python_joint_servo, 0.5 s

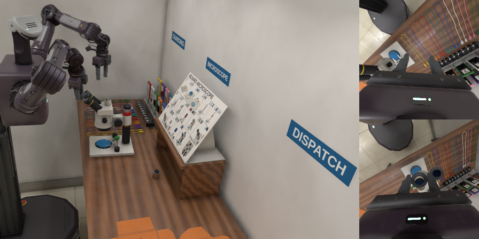R joints 149 49 -94 138 -63 48 -143, 288 -65 332, 9 29 -95, 32 90 31, 42. L joints 162 33 -137 111 -74 52 109, 417 201 326, -1 0 -100, 67 74 0, 54. Torso joints 654. Base. Camera 256 -1502 942, 33 83 -45, 94 -31 11
right.servo_j([2.600, 0.864, -1.648, 2.404, -1.107, 0.837, -2.490])
right.gripper.move(0.042)
left.servo_j([2.819, 0.570, -2.384, 1.942, -1.288, 0.911, 1.900])
left.gripper.move(0.054)
torso.move(0.654)
base.move(0.000, 0.000, 0.000)

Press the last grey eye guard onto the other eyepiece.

right.servo_j([2.548, 0.885, -1.705, 2.391, -1.102, 0.774, -2.581])
right.gripper.move(0.027)
left.servo_j([2.820, 0.571, -2.384, 1.943, -1.288, 0.911, 1.900])
